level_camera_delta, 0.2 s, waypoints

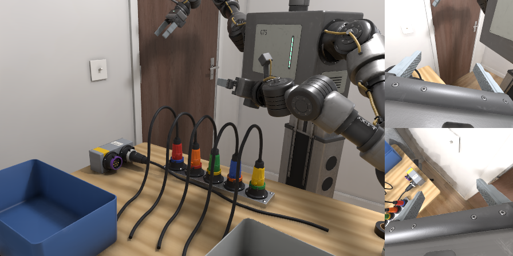R -134 42 1377, -64 73 -23, -38 -4 92, 110. L 139 170 876, -33 7 94, 92 25 30, 110. Base. Camera 496, 1 33 95, 100 -2 0

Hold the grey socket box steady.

R500500500 L500500500 B526499432
